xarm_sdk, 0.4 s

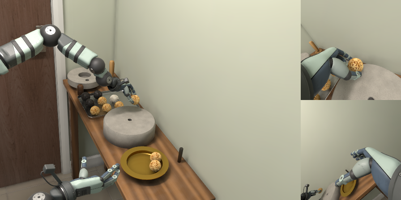R 515 -217 290, 32 95 5, 95 -31 -3, 81, tips 13 -10 103, 18 89 104, 3 90 105, -11 90 102. L 659 385 143, 57 -17 -80, -30 -95 -1, 28, tips 13 -11 105, 13 -67 105, 5 -37 57, -8 -35 50. Base. Camera 520 -959 974, 14 84 -52, 99 -10 9
right.set_servo_cartesian([514.9, -217.2, 290.4, -33.4, -86.7, -75.0])
right.set_gripper_position(850)
right.move_thumb(12.5, -10.3, 103.3)
right.move_index(17.8, 89.0, 104.3)
right.move_middle(3.3, 89.6, 105.3)
right.move_ring(-10.6, 89.9, 102.2)
left.set_servo_cartesian([658.6, 384.8, 142.6, -179.4, -36.5, -17.6])
left.set_gripper_position(291)
left.move_thumb(12.7, -11.3, 104.7)
left.move_index(12.9, -66.5, 105.2)
left.move_middle(5.3, -36.5, 56.8)
left.move_ring(-8.4, -34.9, 50.3)
base.move(0.0, 0.0, 0.0)

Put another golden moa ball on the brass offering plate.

right.set_servo_cartesian([514.8, -217.2, 290.5, -32.4, -86.7, -75.9])
left.set_servo_cartesian([664.3, 279.6, 145.1, -179.7, -37.1, -23.6])
left.set_gripper_position(136)
left.move_thumb(13.5, -16.7, 103.7)
left.move_index(13.4, -60.5, 104.7)
left.move_middle(5.3, -36.5, 56.7)
left.move_ring(-8.3, -34.9, 50.2)
base.move(0.0, 0.1, 0.0)
